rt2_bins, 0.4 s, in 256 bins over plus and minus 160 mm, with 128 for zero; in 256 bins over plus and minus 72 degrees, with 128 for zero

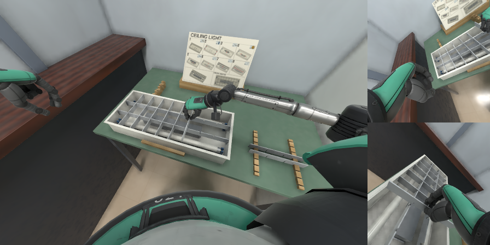R 458 -127 128, 11 10 -99, 47 87 14, 0, tips 14 41 123, 23 52 125, 5 52 125, -10 43 56, -22 42 51. L 408 309 340, 0 0 -100, -94 35 0, 18, tips 15 -30 124, 24 -63 125, 6 -64 125, -10 -40 66, -21 -40 59. Base. Head -12 51. Camera 86 -16 593, 60 -13 -79, -20 -98 1

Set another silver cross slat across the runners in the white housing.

0 128 128 122 128 127 128 255 128 128 128 128 128 128 128 128 128 128 128 128 128 128 128 128 128 128 128 128 128 207 128 128 128 128 128 128 128 128 128 128 128 128 128 128 128 128 128 128 128 128
